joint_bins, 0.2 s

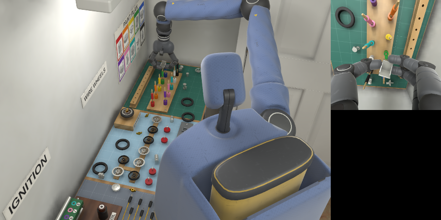R joints 117 30 -124 84 -72 24 92, 890 -248 109, 2 1 -100, 64 77 2, 14, tips 0 -20 158, 15 14 159, -15 20 159. Torso joints 560. Base. Camera -551 519 1249, 66 -36 -66, -47 -88 1

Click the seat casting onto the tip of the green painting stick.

128 128 128 128 128 128 128 0 128 124 130 128 128 128 128 134 131 128 128 128 128
